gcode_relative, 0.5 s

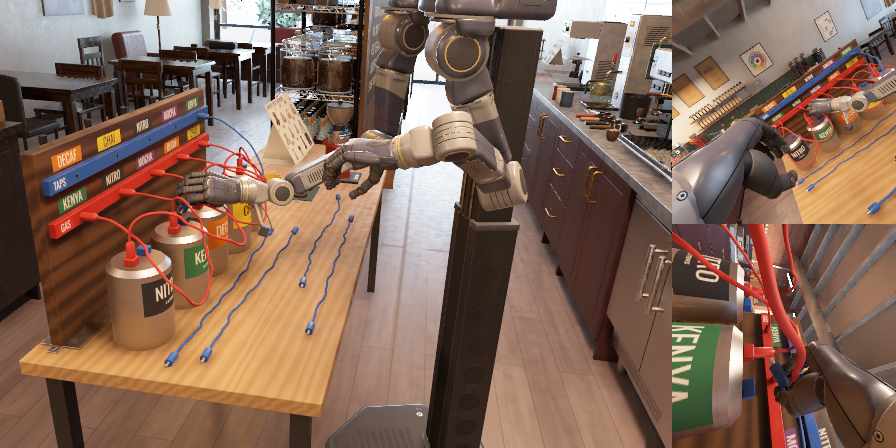R 631 -58 250, 92 -27 -28, 38 77 52, 7, tips 16 38 122, 21 59 124, 4 62 125, -13 59 122, -28 61 109. L 286 269 397, 37 -31 -88, -78 41 -47, 27, tips 15 -26 124, 21 -67 125, 4 -68 125, -13 -68 121, -27 -70 109. Base. Camera 447 1282 734, -13 -92 -37, -99 13 4

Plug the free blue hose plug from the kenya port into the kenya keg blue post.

T1 G91 G1 X1.4 Y-0.6 Z1.3 A2.9 B-0.2 C-0.7 S30.6
T1 M100 (thumb) -1.5 -13.3 1.2
T1 M100 (index) 0.0 4.7 1.2
T1 M100 (middle) -0.1 6.3 0.9
T1 M100 (ring) 0.0 8.4 0.0
T1 M100 (little) -0.1 8.4 0.0
T2 G91 G1 X0.0 Y0.0 Z0.0 A0.0 B0.0 C0.0 S26.8
